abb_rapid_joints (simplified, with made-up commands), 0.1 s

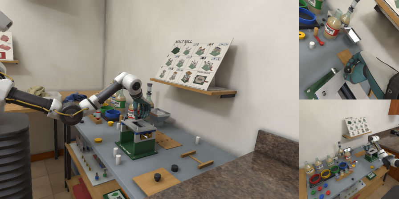R joints 66 11 67 25 -96 -23, 683 -276 150, -1 1 -100, 91 43 0, 24, tips 15 28 125, 21 66 126, 4 67 125, -12 65 122, -27 71 110. Torso joints 279. Base. Camera 147 -1114 471, 57 79 -22, 82 -57 8
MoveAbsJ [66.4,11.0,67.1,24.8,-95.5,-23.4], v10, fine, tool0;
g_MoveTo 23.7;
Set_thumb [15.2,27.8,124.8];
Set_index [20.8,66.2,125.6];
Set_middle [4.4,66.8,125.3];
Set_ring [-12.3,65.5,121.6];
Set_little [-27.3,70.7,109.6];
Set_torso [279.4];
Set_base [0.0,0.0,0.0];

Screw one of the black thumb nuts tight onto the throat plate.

MoveAbsJ [64.5,9.5,70.3,18.9,-94.6,-16.0], v300, fine, tool0;
g_MoveTo 19.4;
Set_thumb [15.5,27.8,124.0];
Set_index [20.8,62.2,125.5];
Set_middle [4.4,61.8,125.2];
Set_ring [-12.2,60.6,121.6];
Set_little [-27.3,65.8,109.6];
Set_base [0.1,0.0,0.0];
